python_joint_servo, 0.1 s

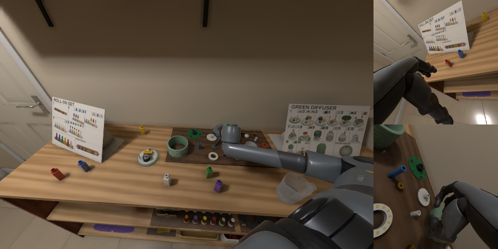R joints -3 78 -24 119 14 -59 52, 528 -443 86, 9 -43 -90, 99 -4 12, 11, tips 17 27 107, 26 65 109, 6 44 74, -13 40 67. L joints -6 57 37 135 66 -99 20, 427 428 291, 0 1 -100, -100 0 0, 96, tips 17 13 122, 29 -106 123, 6 -107 125, -18 -107 121. Torso joints 704. Base. Head -25 38. Camera 128 -37 612, 71 -33 -62, -43 -90 0
right.servo_j([-0.049, 1.366, -0.411, 2.075, 0.242, -1.024, 0.899])
right.gripper.move(0.011)
right.move_thumb(0.017, 0.027, 0.107)
right.move_index(0.026, 0.065, 0.109)
right.move_middle(0.006, 0.044, 0.074)
right.move_ring(-0.013, 0.040, 0.067)
left.servo_j([-0.105, 0.994, 0.645, 2.353, 1.161, -1.731, 0.343])
left.gripper.move(0.096)
left.move_thumb(0.017, 0.013, 0.122)
left.move_index(0.029, -0.106, 0.123)
left.move_middle(0.006, -0.107, 0.125)
left.move_ring(-0.018, -0.107, 0.121)
torso.move(0.704)
base.move(0.000, 0.000, 0.000)
head.move(-0.440, 0.667)

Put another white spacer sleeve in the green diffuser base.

right.servo_j([-0.032, 1.304, -0.376, 2.039, 0.315, -1.096, 0.990])
right.move_index(0.026, 0.066, 0.108)
right.move_middle(0.006, 0.044, 0.075)
right.move_ring(-0.013, 0.040, 0.066)
head.move(-0.438, 0.667)
